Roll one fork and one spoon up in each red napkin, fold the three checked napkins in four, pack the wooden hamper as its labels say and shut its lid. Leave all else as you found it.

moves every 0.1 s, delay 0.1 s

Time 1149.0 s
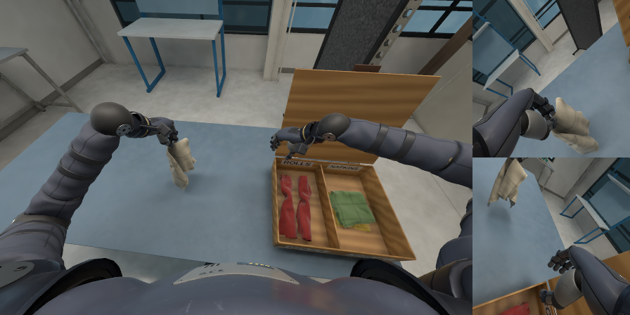C555 R548620343500600500435500576047t515516624i521577625m504578625r488578622l473580610e629562279 L448605341500600500477500403000t515455622i521443625m504446624r488449622l472447609e390598273 E500554

hold
hold
hold
hold
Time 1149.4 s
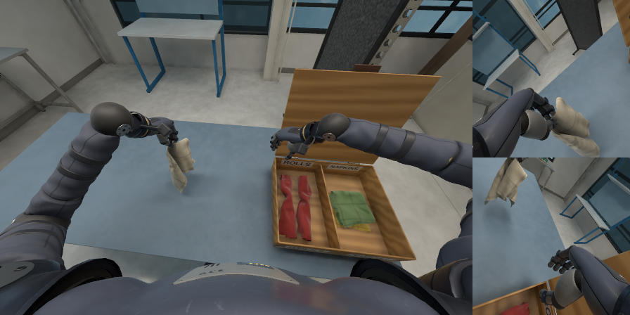C555 R548620343500600500435500576047t515516624i521577625m504578625r488578622l473580610e629562279 L448605341500600500477500403000t515455622i521443625m504446624r488449622l472447609e390598273 E500554

hold
hold
hold
hold
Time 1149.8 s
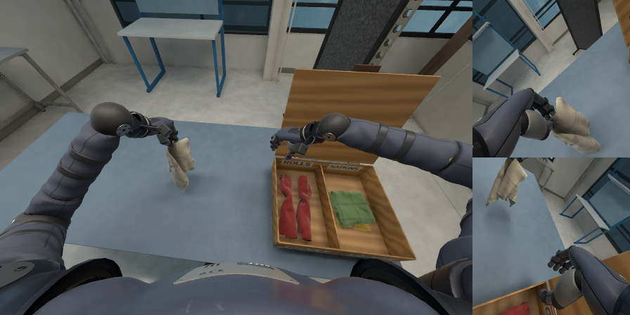C555 R548620343500600500435500576047t515516624i521577625m504578625r488578622l473580610e629562279 L448605341500600500477500403000t515455622i521443625m504446624r488449622l472447609e390598273 E500554

hold
hold
hold
hold
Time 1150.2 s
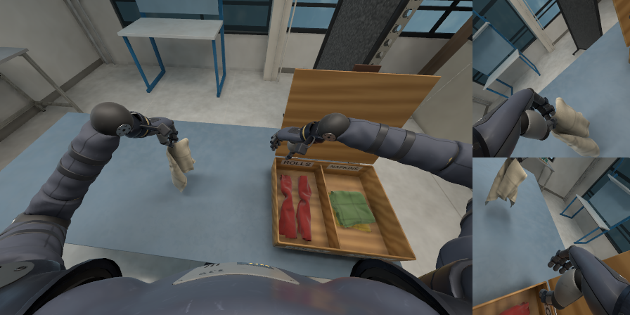C555 R548620343500600500435500576047t515516624i521577625m504578625r488578622l473580610e629562279 L448605341500600500477500403000t515455622i521443625m504446624r488449622l472447609e390598273 E500554

hold
hold
hold
hold
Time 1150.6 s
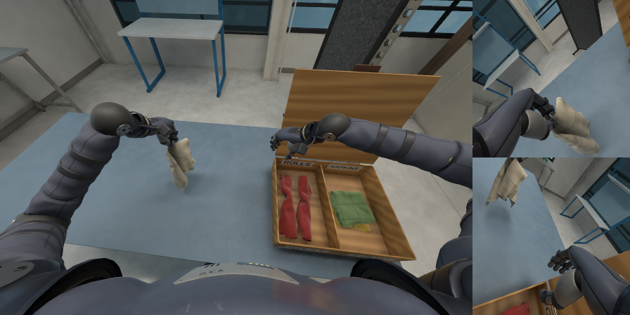C555 R548620343500600500435500576047t515516624i521577625m504578625r488578622l473580610e629562279 L448605341500600500477500403000t515455622i521443625m504446624r488449622l472447609e390598273 E500554

hold
hold
hold
hold
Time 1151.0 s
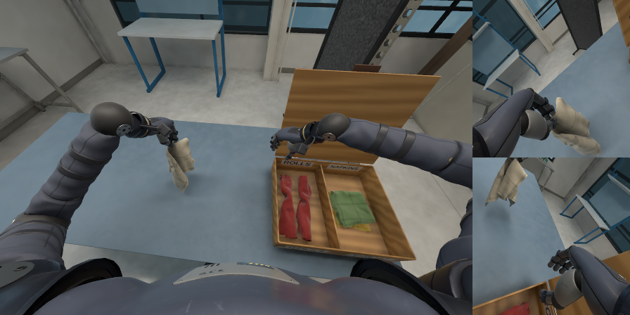C555 R548620343500600500435500576047t515516624i521577625m504578625r488578622l473580610e629562279 L448605341500600500477500403000t515455622i521443625m504446624r488449622l472447609e390598273 E500554

hold
hold
hold
hold
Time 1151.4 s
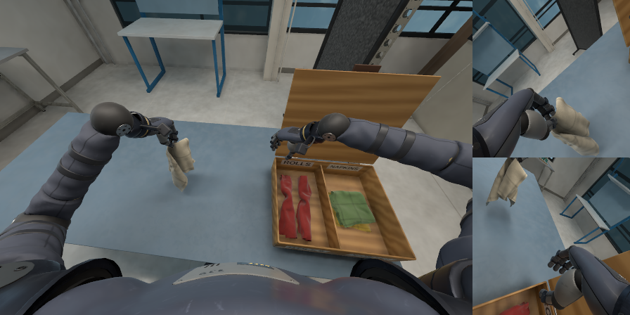C555 R548620343500600500435500576047t515516624i521577625m504578625r488578622l473580610e629562279 L448605341500600500477500403000t515455622i521443625m504446624r488449622l472447609e390598273 E500554

hold
hold
hold
hold
